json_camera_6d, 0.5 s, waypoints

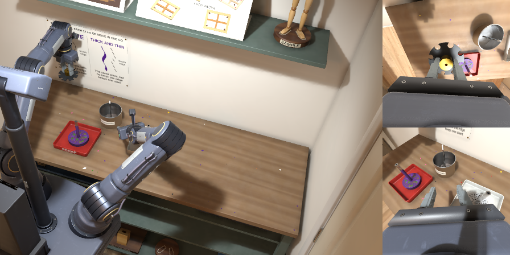R -292 -1 1871, -41 -15 90, 90 -26 36, 50. L -571 -261 1943, -9 69 72, 87 40 -28, 31. Base. Camera 1520, 8 -69 -72
{"right": {"position": [-0.292, -0.001, 1.871], "rotation": [-0.178, -0.954, -0.241, 0.896, -0.258, 0.362], "gripper": 0.050}, "left": {"position": [-0.571, -0.261, 1.943], "rotation": [0.479, -0.603, 0.637, 0.873, 0.400, -0.277], "gripper": 0.031}, "base": [0.000, 0.000, 0.000]}

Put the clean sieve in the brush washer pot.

{"right": {"position": [-0.192, 0.024, 1.883], "rotation": [-0.036, -0.979, -0.199, 0.980, -0.073, 0.183], "gripper": 0.050}, "left": {"position": [-0.571, -0.261, 1.943], "rotation": [0.479, -0.604, 0.637, 0.873, 0.400, -0.277], "gripper": 0.000}, "base": [0.000, 0.000, 0.000]}
